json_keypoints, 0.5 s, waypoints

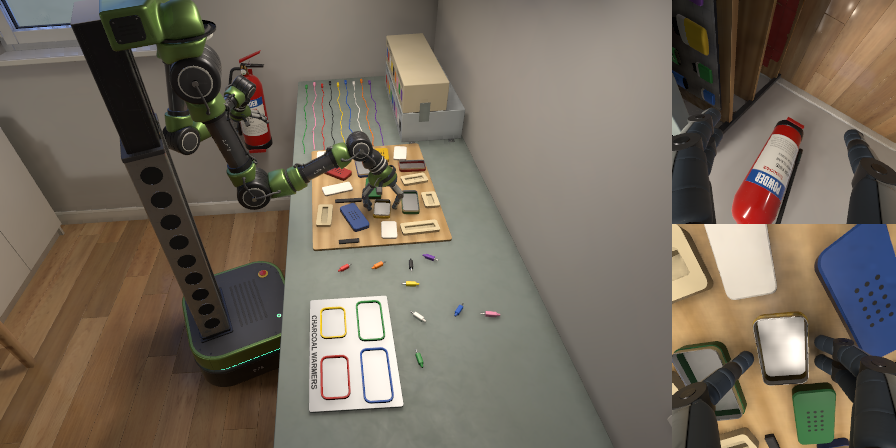R 540 -338 892, 0 0 -100, -87 49 0, 65, tips 0 -41 145, 12 40 147, -12 40 147. L 282 428 865, 33 34 -88, -94 6 -33, 126, tips 0 75 145, 12 -74 147, -12 -74 147. Base. Camera 21 -1331 1813, 25 70 -67, 92 -38 -6
{"right": {"points": [539.7, -338.1, 1012.1, 576.5, -358.5, 892.1, 502.7, -317.2, 892.2], "thumb": [0.0, -41.4, 145.0], "index": [11.5, 40.3, 146.7], "middle": [-11.5, 40.3, 146.7]}, "left": {"points": [241.7, 386.3, 970.3, 212.9, 432.1, 840.6, 350.4, 423.1, 889.3], "thumb": [0.0, 75.2, 145.4], "index": [11.5, -74.1, 146.5], "middle": [-11.5, -74.1, 146.5]}, "base": [0.0, 0.0, 0.000]}

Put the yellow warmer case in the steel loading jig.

{"right": {"points": [539.3, -338.0, 1008.9, 572.4, -356.3, 889.0, 506.6, -319.5, 888.9], "thumb": [0.0, -36.4, 146.0], "index": [11.5, 35.3, 146.7], "middle": [-11.5, 35.3, 146.7]}, "left": {"points": [241.6, 386.2, 970.3, 212.9, 432.1, 840.6, 350.3, 423.1, 889.3]}}
